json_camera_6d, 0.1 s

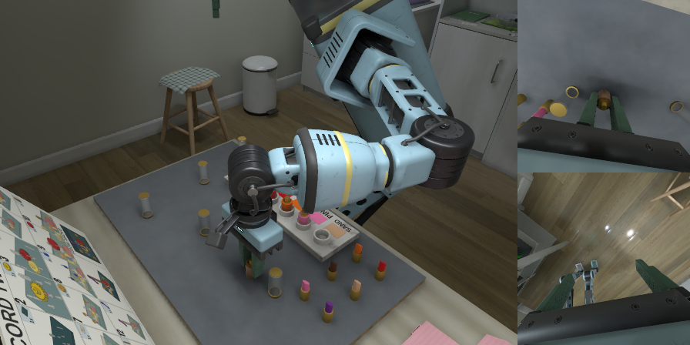R -146 -563 1398, 0 81 59, -6 -59 81, 110. L -12 169 743, 0 80 59, -62 -46 63, 22. Base. Camera 614, 0 -81 -59
{"right": {"position": [-0.146, -0.563, 1.398], "rotation": [-0.998, 0.032, -0.052, -0.061, -0.588, 0.806], "gripper": 0.110}, "left": {"position": [-0.012, 0.169, 0.743], "rotation": [-0.782, 0.372, -0.500, -0.623, -0.464, 0.629], "gripper": 0.022}, "base": [0.000, 0.000, 0.000]}

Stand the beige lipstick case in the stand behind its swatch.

{"right": {"position": [-0.146, -0.563, 1.398], "rotation": [-0.998, 0.032, -0.052, -0.061, -0.588, 0.806], "gripper": 0.110}, "left": {"position": [-0.012, 0.160, 0.736], "rotation": [-0.782, 0.371, -0.501, -0.623, -0.465, 0.629], "gripper": 0.000}, "base": [0.000, 0.000, 0.000]}
